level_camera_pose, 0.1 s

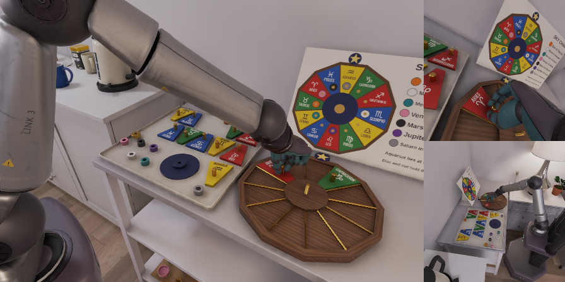R 172 419 504, 1 99 10, 78 -7 62, 7, tips 15 35 124, 24 57 126, 7 57 126, -10 42 60, -22 41 55. Base. Camera 462, -1 55 84, 100 3 0
R543605376501599510578493562007t500500500i500500500m500500500r500500500l500500500 B500500500

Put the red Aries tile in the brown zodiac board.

R543601376501600509578494562023t500491500i501512500m500512500r500500502l500500502
